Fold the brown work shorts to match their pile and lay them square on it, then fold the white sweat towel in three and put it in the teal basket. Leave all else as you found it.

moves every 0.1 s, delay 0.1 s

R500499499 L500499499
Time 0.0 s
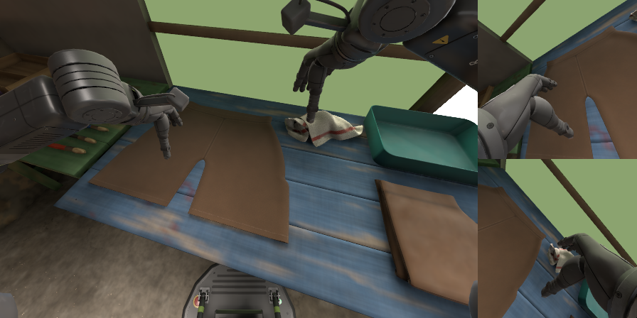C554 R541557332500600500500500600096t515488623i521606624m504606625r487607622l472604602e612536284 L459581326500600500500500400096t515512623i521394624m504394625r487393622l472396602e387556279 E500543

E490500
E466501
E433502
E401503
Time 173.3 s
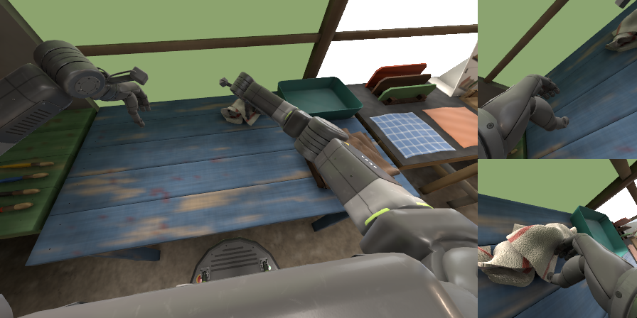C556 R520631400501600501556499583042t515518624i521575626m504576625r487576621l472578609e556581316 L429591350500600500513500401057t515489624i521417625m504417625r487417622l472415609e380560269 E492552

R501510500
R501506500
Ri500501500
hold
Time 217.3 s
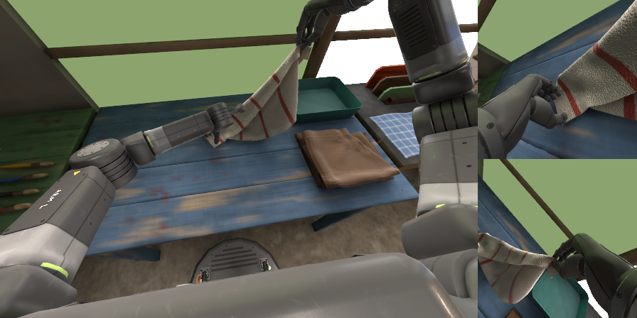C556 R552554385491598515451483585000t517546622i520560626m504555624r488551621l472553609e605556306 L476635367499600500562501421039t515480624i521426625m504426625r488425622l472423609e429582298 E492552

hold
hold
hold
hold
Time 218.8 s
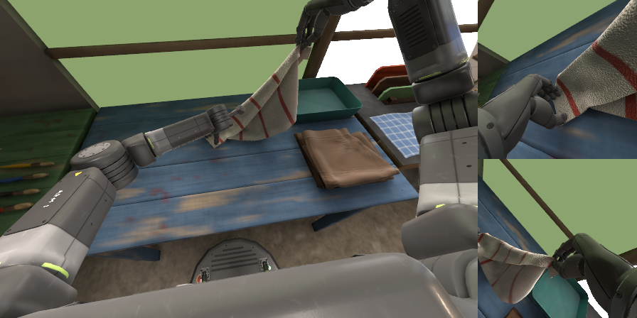C556 R552554385491598515451483585000t517546622i520560626m504555624r488551621l472553609e605556306 L476637367499600501562501421039t515481624i521426625m504426625r488425622l472423609e429583298 E492552

L500503498
Lt501500500m500499500
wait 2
L499502499t501498500i500501500r500504500l500504500
Lt501490499i500505500m500502500r500506500l500506500
Lt502481496i500509498m500504499
Lt502479495i500511498m500506499r500504500l500503500
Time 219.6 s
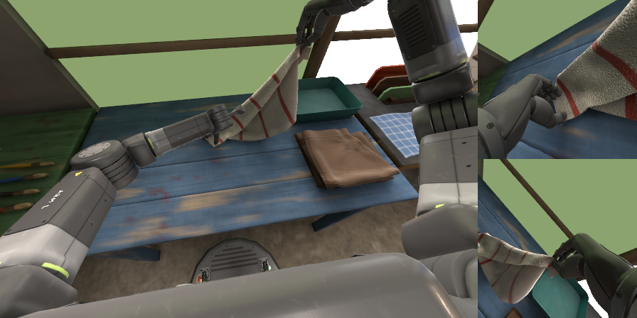C556 R552554385491598515451483585000t517546622i520560626m504555624r488551621l472553609e605556306 L476637367499600501562501421032t515475624i521428625m504427625r488430622l472428609e429583298 E492552

Lt501485496i500510498m500506499r500504500l500503500
Lt500495499i500505499m500505500r500504500l500504500
L500502498t499503502i500501501r500504500l500505500
Lt499507503i500499501m500501501r500504500l500504500
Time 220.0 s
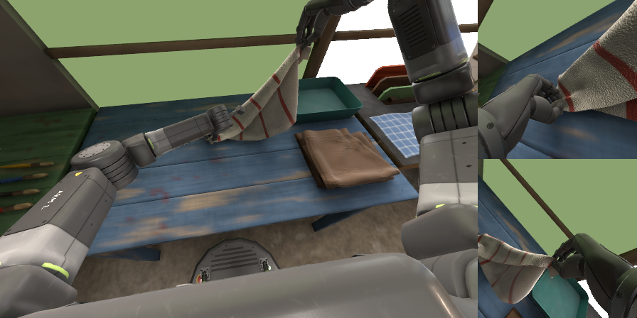C556 R552554385491598515451483585000t517546622i520560626m504555624r488551621l472553609e605556306 L476637367499600501562501421008t516459620i521438623m504434624r488435622l472433609e429583298 E492552

Lt499507502l500503500
Lt500505502m500501501r500503500l500503500
Lt500504501i500499501
L499503498t500505501i500497501m500499501r500498500l500498500
Lt500508502i500495501m500498501r500494500l500494500
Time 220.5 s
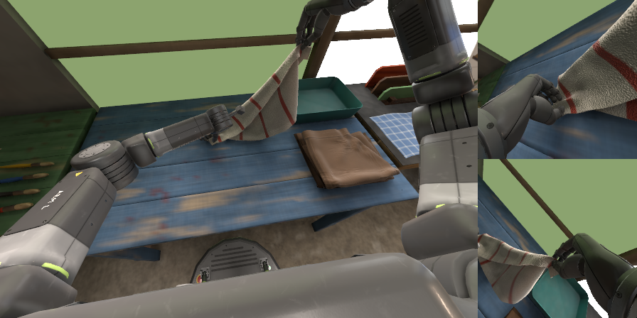C556 R552554385491598515451483585000t517546622i520560626m504555624r488551621l472553609e605556306 L476637367499600501562501421013t516465623i521438624m504435624r488439622l472437609e429583298 E492552

Lt500509502i500494501m500497501r500493500l501493500
L500503499t500508501i500494501m500497501
L499503499t500508501i500494501m500496501l500498500
Lt500505501i501497501m500498501r500501500l500501500
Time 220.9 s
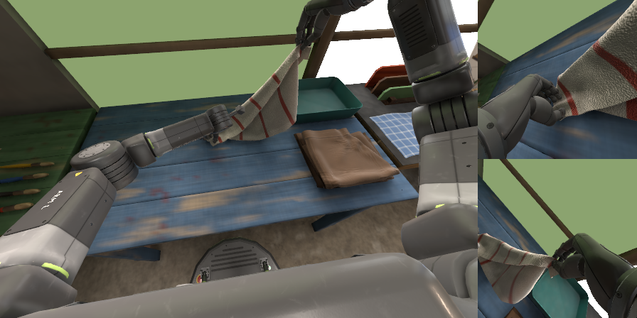C556 R552554385491598515451483585000t517546622i520560626m504555624r488551621l472553609e605556307 L476637368499600501562501421022t515471624i521434625m504434625r488432622l473430609e429583298 E492552

L499502498t500500501r500505500l500504500
Lt501492499i500503500m500501500r500506500l500506500
Lt501486496i500506498m500503499
Lt502479493i499511497m500506498
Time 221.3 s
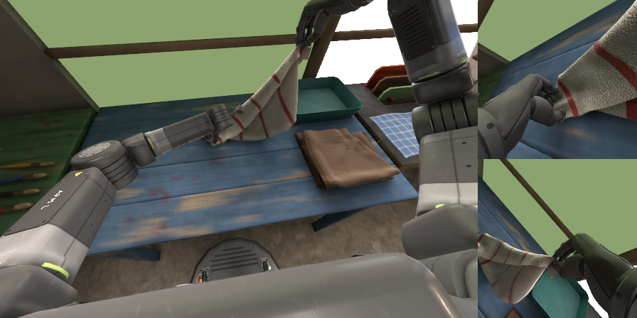C556 R552554385491598515451483585000t517546622i520560626m504555624r488551621l472553609e605556306 L476637367499600501562501421023t515471624i521433625m504433625r488436622l473433609e429583298 E492552

L499502499t502482494r500501500l500501500
Lt502482492i499510497m500506499r500501500l500501500
Lt502482492i500511496m500506499r500502500l500502500
L499502499t502485493i500511497r500503500l500503500
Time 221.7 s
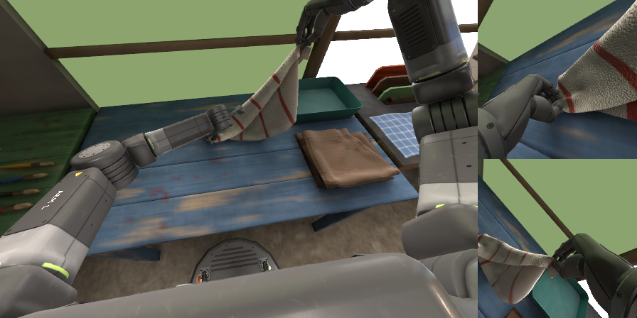C556 R552554385491598515451483585000t517546622i520560626m504555624r488551621l472553609e605556306 L476637367499600501562501421001t516456620i520440623m504439623r488438622l472436609e429583298 E492552

Lt501488495i500510497l500503500
Lt500493497i500508498m500502500r500503500l500503500
L499503499t500498500i500505499m500500501
Lt500496499i500506499
Lt500496499m500501500l500501500
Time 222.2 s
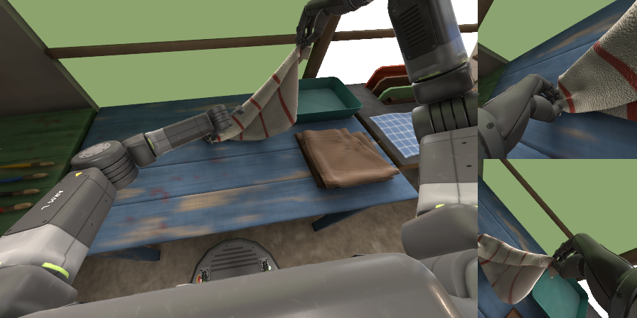C556 R552554385491598515451483585000t517546622i520560626m504555624r488551621l472553609e605556307 L475637368499600501562501421000t517456621i521441624m504442624r488443622l472441609e429583298 E492552

L499503499t501490496i500509497m500503499r500501500
L499502499t501484493i499512496m500504499
Lt503477488i499516494m500506498
Lt503472484i499519492m500507497r500501500l500501500
Lt504471484i499520492m501508497
L498502499r500502500l500502500
Lt504471483i500522491m501508497
L498503499r500502500l500502500
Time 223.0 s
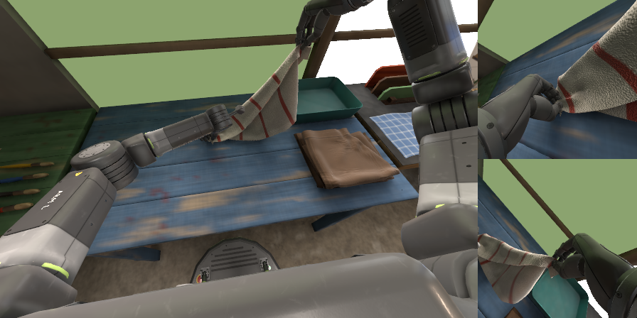C556 R552554385491598515451483585000t517546622i520560626m504555624r488551621l472553609e605556306 L476637368500600501562501421000t516455621i519440625m505444624r488445622l472443609e429583298 E492552

Lm500509496
Lt504470482
L499502499
hold
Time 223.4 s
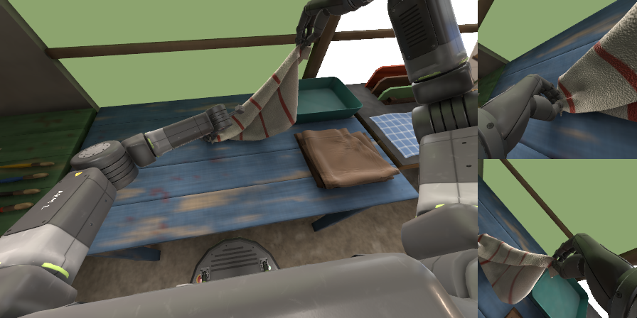C556 R552554385491598515451483585000t517546622i520560626m504555624r488551621l472553609e605556307 L475637368499600501562501421000t517455621i521440625m504445624r488446622l472444609e429583298 E492552

Li499523490r500501500
Ll500501500
hold
hold
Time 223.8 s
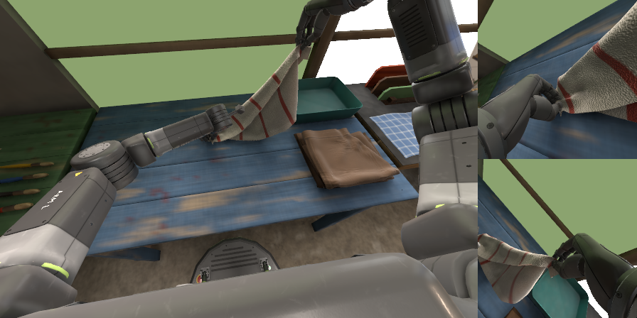C556 R552554385491598515451483585000t517546622i520560626m504555624r488551621l472553609e605556306 L475637368500600501562501421000t515455621i517440625m504445623r488447622l472445609e429583298 E492552

hold
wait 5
R499499499500501500500 L497495499500501500500
R499500499 L496487499500502500500
R500500499500502500500 L496480500500502500500
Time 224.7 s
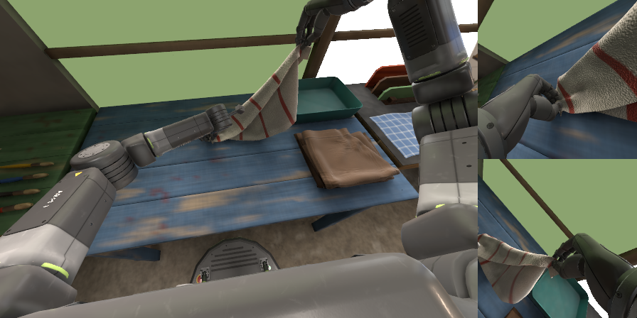C556 R552554385491598515451483585000t517546622i520560626m504555624r488551621l472553609e605556306 L475637368500600501561501421000t515455621i517440625m504445623r488447622l472445609e428583298 E492552

R500500499499502499500 L497476500499502500500t505470482
R501500499499502499500 L497475500499503500500
R500500499500502500500 L495474500500503500500
R500501499500503500500 L493473500500504500500
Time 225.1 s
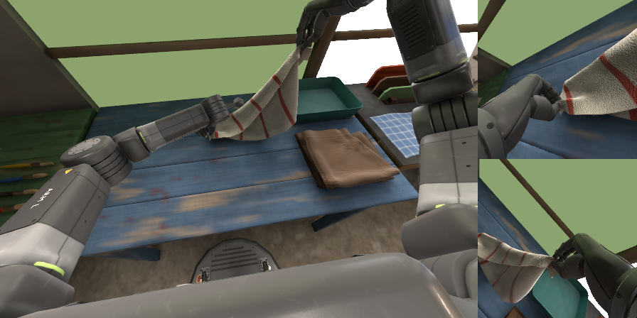C556 R552555385492599514453484587000t517546622i520560626m504555624r488551621l472553609e605556306 L474628368499600500558500419000t515455621i517440625m504445623r488447622l472445609e426579298 E492552

R500501499 L493470500500505500500e489484502
R500501499499503499500e501497500 L492468501500506500500e488482501
R500501499499503499500 L490467501501506500500e487483500
R500500500499503500500 L488465501501507500500e485483498
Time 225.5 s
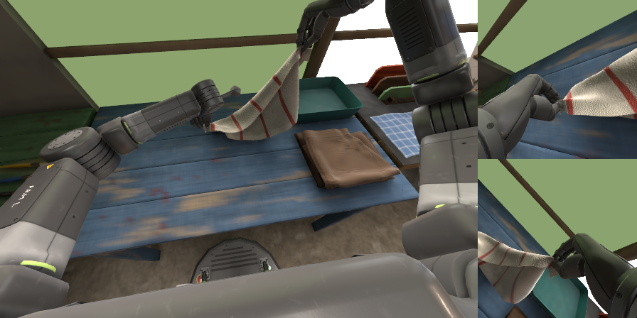C556 R553556385493599514457485589000t517546622i520560626m504555624r488551621l472553609e606555306 L471616369499600500552501415000t515455621i517439625m504445623r488447622l472445609e420571299 E492552

R500501500499503500500 L486464502501508501500
R500502500499503499500 L485463502501509501500
R501502499500503499500 L483462502502508501500
R501501499500503499500 L482462502502508500500
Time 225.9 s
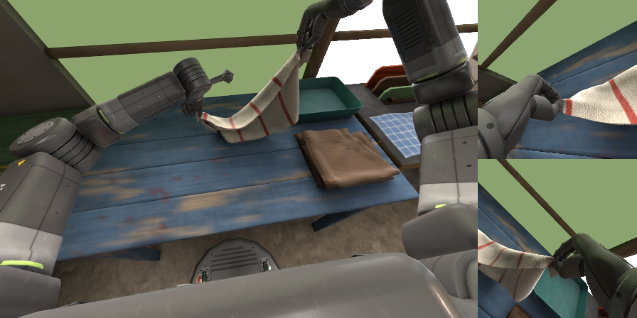C556 R553557386494599513460486590000t517546622i520560626m504555624r488551621l472553609e606555306 L467603370498600502543502410000t515454621i517439625m504445623r488447622l472445609e415566298 E492552

R501501499499504500500 L482463501501508500500
R500501499499504500500 L482464501501508500500e484481494
R500501500499503500500 L482465500502508501500
R500501500499503499500 L482467500502507501500
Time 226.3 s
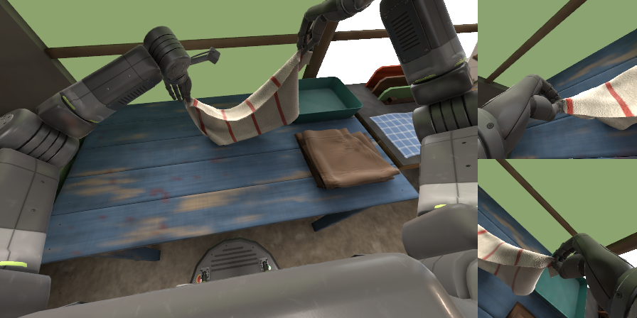C556 R554558386495599512464487592000t517546622i520560626m504555624r488551621l472553609e606555306 L460589371498600504533504406000t515454621i517439625m504445623r488447622l472445609e409559296 E492552

R500501499499503499500 L482468499502506500500
R500501499500503499500 L482471499502505500500
R500501499500503500500 L483474499502505500500
R501501499 L484475499501505500500
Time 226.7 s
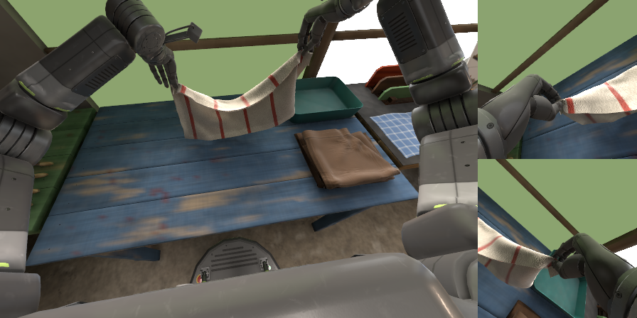C556 R554559386496599511468488594000t517546622i520560626m504555624r488551621l472553609e606555306 L452575371498600507523507403000t515454621i517439625m504445623r488447622l472445609e402553292 E492552

R501501499499502500500 L485477499501505500500
R501500500499502500500 L485479499501504501500
R500500500500502499500 L486481498501503501500
R500500499500502499500 L486482498501503500500
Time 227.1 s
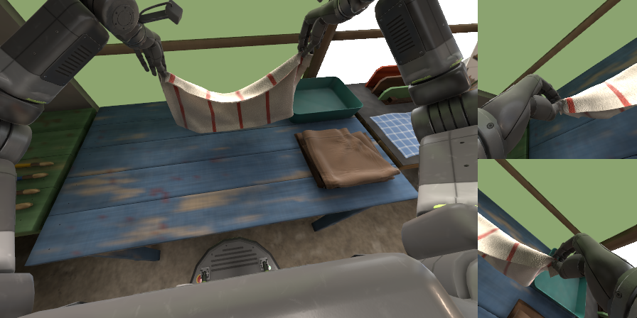C556 R555560387496599510471489595000t517546622i520560626m504555624r488551621l472553609e605555306 L447567371498600509518509402000t515454621i517439625m504445624r488447622l472445609e400550290 E492552

L487484498501503500500
R500499499500501500500 L492489499501502500500
R499499499
hold
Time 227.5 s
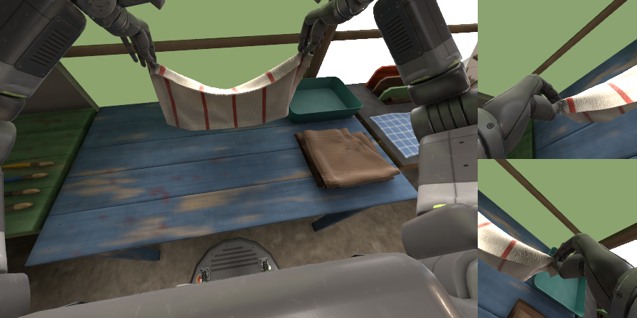C556 R555560387497599510473489596000t517546622i520560626m504555624r488551621l472553609e606555306 L442561371498599510514510401000t516454621i517439625m504445624r488447622l472445609e398548289 E492552

L500499499
hold
hold
hold
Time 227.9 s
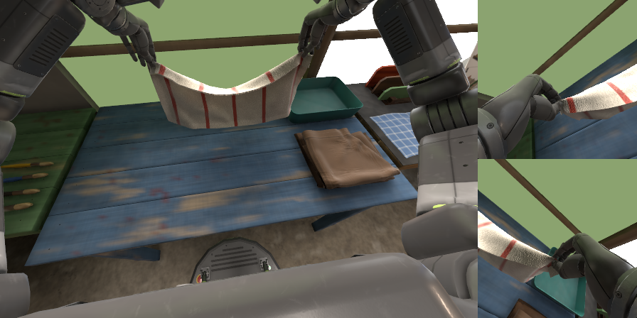C556 R555560387497599510473489596000t517546622i520560626m504555624r488551621l472553609e605555306 L442561371498600510514510401000t516454621i517439625m504445624r488447622l472445609e398548289 E492552

hold
hold
hold
hold
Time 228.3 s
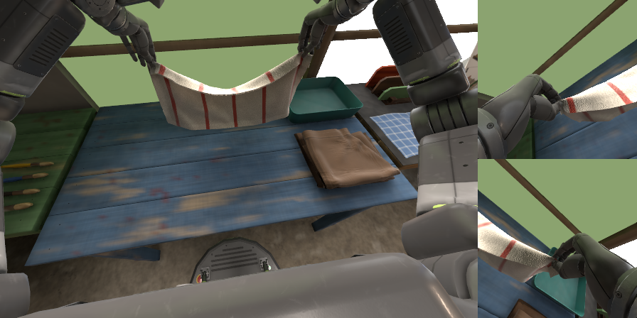C556 R555560387497599510473489596000t517546622i520560626m504555624r488551621l472553609e605555306 L442561371498599510514510401000t516454621i517439625m504445624r488447622l472445609e398548289 E492552

hold
hold
hold
hold
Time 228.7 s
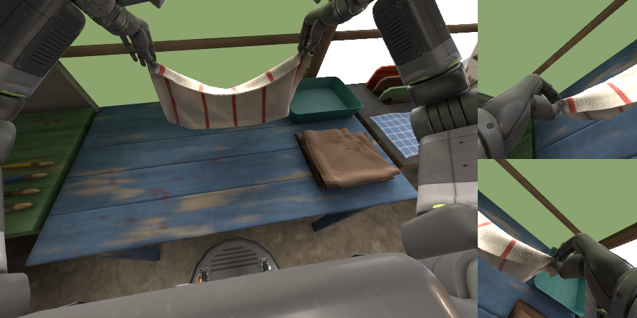C556 R555560387497599510473489596000t517546622i520560626m504555624r488551621l472553609e605555306 L442561371498599510514510401000t516454621i517439625m504445624r488447622l472445609e398548289 E492552

hold
hold
hold
hold
